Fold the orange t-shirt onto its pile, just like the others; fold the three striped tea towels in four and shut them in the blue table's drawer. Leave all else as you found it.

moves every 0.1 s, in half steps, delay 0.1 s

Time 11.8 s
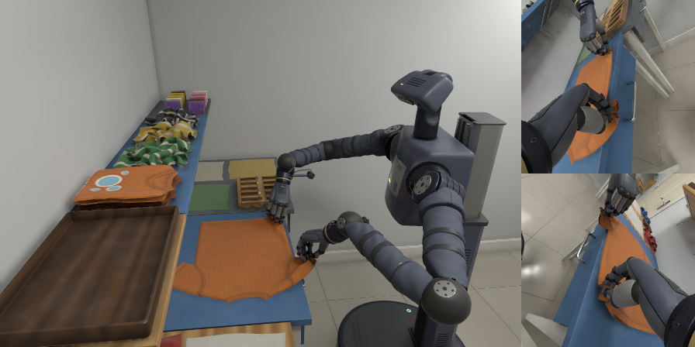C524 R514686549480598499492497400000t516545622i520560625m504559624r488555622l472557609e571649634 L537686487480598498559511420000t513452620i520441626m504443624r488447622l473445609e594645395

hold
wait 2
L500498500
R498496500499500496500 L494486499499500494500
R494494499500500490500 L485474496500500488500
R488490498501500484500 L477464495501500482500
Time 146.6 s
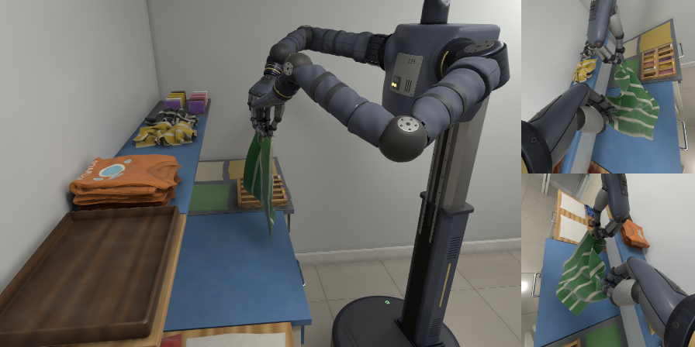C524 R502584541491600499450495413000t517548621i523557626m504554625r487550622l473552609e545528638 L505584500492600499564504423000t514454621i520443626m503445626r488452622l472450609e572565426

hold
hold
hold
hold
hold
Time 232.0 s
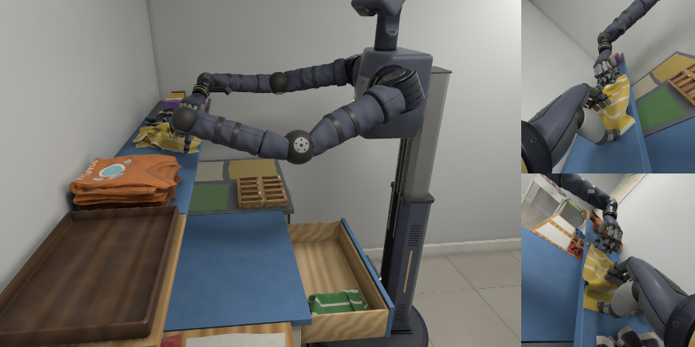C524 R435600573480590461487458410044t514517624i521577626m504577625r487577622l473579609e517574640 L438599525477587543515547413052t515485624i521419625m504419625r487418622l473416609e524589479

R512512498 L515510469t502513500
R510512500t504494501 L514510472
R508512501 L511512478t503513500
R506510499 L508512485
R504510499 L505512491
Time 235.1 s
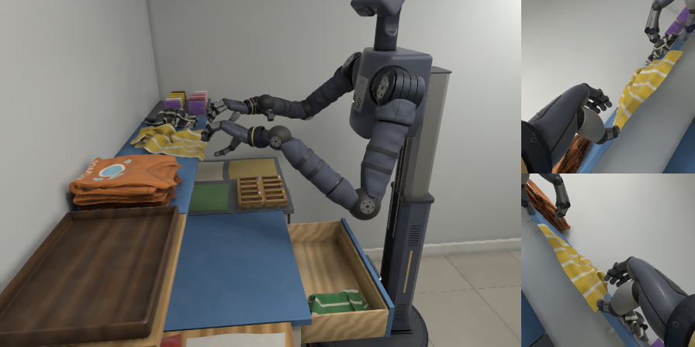C524 R455598578424561478454425452040t515520625i521574625m504575625r487575621l472577609e551612661 L461598516421561509553575460040t515481624i521426625m504426625r487425622l473423609e573634482

R500524500478520518500 L502522502519480521500e548522574
R498524500472516516500 L500522500524484523500
R496522499471514519500 L498524498524486523500
R494522499473512518500 L496522499524488523500
R490518500480510513500 L492516499519490517500
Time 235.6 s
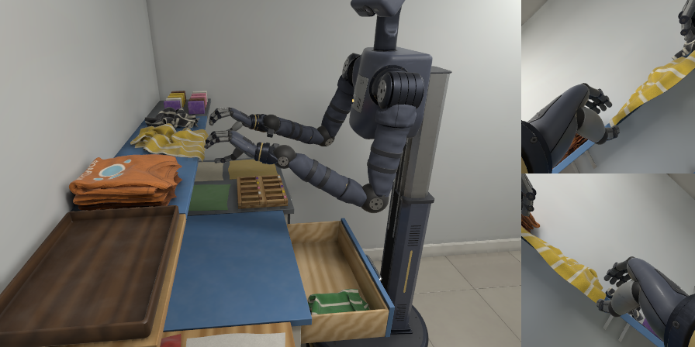C524 R455604579410540481463409482040t515519625i521574625m504575625r487575621l472577609e570635633 L461604516409541502541591487040t515481624i521426625m504425625r487425622l473423609e586640502

R486514498485508508500 L486510498514494512500
R479510497 L476508500
R473506496 L469506499
R471500496 L471502498
R477500497 L477500497
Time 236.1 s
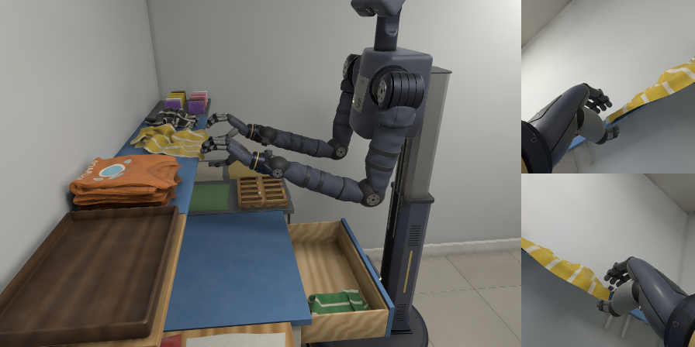C524 R450607578407531482469405494040t515519625i521574625m504575625r487575621l472577609e576638609 L456607515405532502532595500040t515481624i521426625m504425625r487425622l473423609e584639509

R488498500
hold
hold
R502500500
L498500500
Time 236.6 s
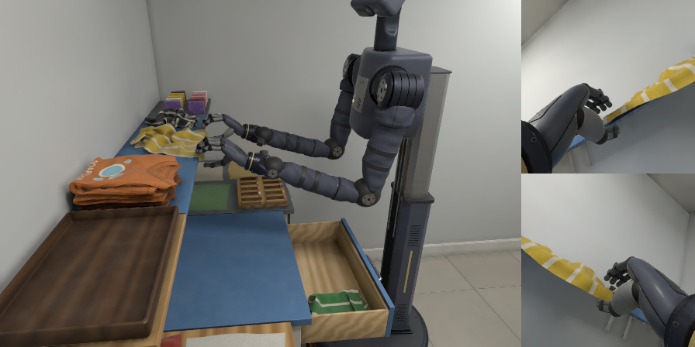C524 R447607578407532482469405494040t515519625i521574625m504575625r487575621l472577609e573637608 L453607515405532502532595499040t515481624i521426625m504425625r487425622l473423609e582639509

hold
Rt500498500i500502500m500502500r500502500l500502500 L500500500500500502500t500502500i500498500m500498500r500498500l500498500
R500504500 L500500502
R498510500500500502500t500497500i500503500m500503500r500503500l500503500 L497500505500500502500t500503500i500497500m500497500r500497500l500497500
R490508500 L490498504
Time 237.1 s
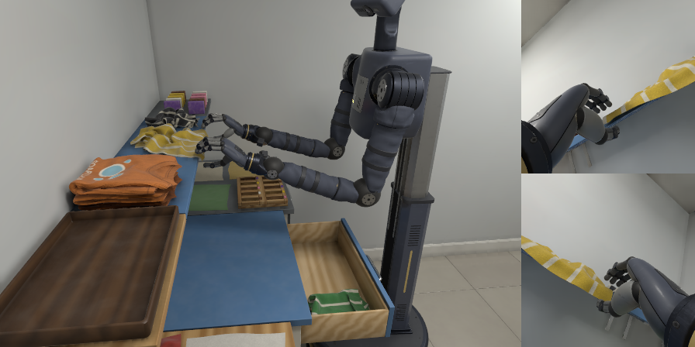C524 R447607578407532482469405494042t515518625i521576625m504576625r487577621l472578609e573637607 L453607515405531502531595500043t515482624i521424625m504424625r487424622l472422609e581639509

R482504499 L488498500
R478500499 L486500498
R482498499t500502500r500498500l500498500 L486500498t500499500r500502500l500502500
R490496498t500501500i500498500m500498500 L492498499t500494500i500502500m500501500
R498494498t500504500i500496500m500496500r500496500l500496500 L498498498t500496500i500503500m500503500r500503500
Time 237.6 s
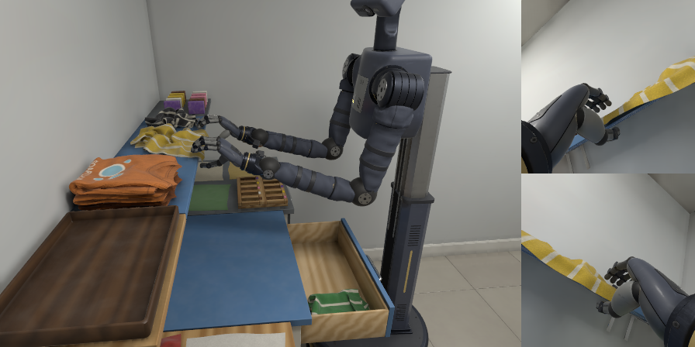C524 R443608578407531482470405494046t515517625i521577625m504578625r487578621l473580609e570636604 L449607515405531502531595500046t515484624i521422625m504422625r487422622l472420609e578638509

R504494501t500505499i500498500m500499500 Lt500495500m500502500r500503500l500503500
R509496503t501512498i500495499m500498500r500495500l500496500 L504498499t501487497i500507499m500504499r500505500l500505500
R510498500t500502500i500499500m500499500r500495500l500495500 L506498501t500498500i500504500m500504500
R510498500t500508498i500495499m500497499r500495500 L506500501t499502501i500504501m500504501r500505500l500504500
R508496501t499499500i500498500m500497500l500497500 L504498501t499506502i500503501m500504501l500503500
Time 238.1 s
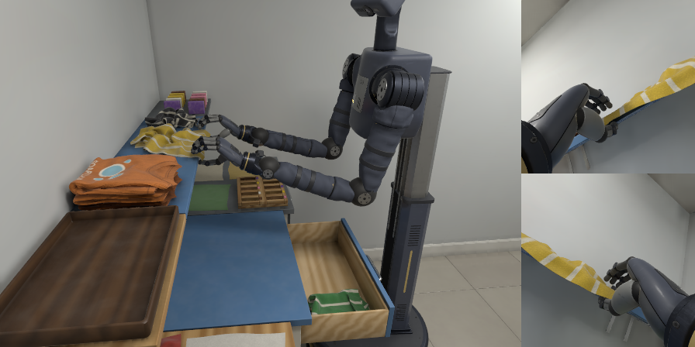C524 R444607578407531482470405494032t516526624i521572625m504575625r487572621l473574609e571636605 L450606515405531502531595500030t516473623i521429625m504427625r487428622l472426609e578638509

R508496501t500502500i500496500m500496500r500496500l500496500 L504496501i500505500m500505500r500504500l500505500
R508496501i500497501m500496501 L504496501t500498500i500503500m500501500r500503500
R507496503t500501501i500497500m500496500r500496500l500495500 L504496499t501488498i500505499m500502499r500505500l500505500
R506494501t500502501i500496500m500495500 L504496499t500495500i500503500m500503500
R504494501t500503501i500495500m500495500r500496500l500495500 L504496499t500495500i500505500m500505500r500505500l500504500
